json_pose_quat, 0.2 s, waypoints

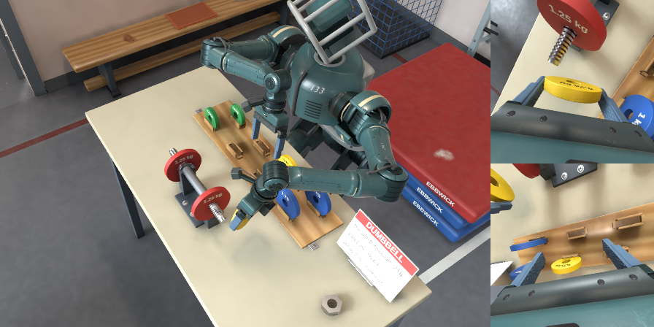R 358 118 152, 27 17 -95, 0 -98 -18, 110. L 539 284 122, 24 -25 -94, -94 -31 -16, 95. Base. Camera 937 890 1199, -35 -54 -76, -84 54 0
{"right": {"position": [0.358, 0.118, 0.152], "rotation": [0.088, -0.986, 0.013, -0.138], "gripper": 0.110}, "left": {"position": [0.539, 0.284, 0.122], "rotation": [0.028, 0.789, -0.588, 0.176], "gripper": 0.095}, "base": [0.000, 0.000, 0.000]}

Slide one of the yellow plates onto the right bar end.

{"right": {"position": [0.310, 0.138, 0.141], "rotation": [0.108, -0.986, 0.012, -0.124]}, "left": {"position": [0.572, 0.296, 0.116], "rotation": [0.021, 0.725, -0.662, 0.188], "gripper": 0.085}}
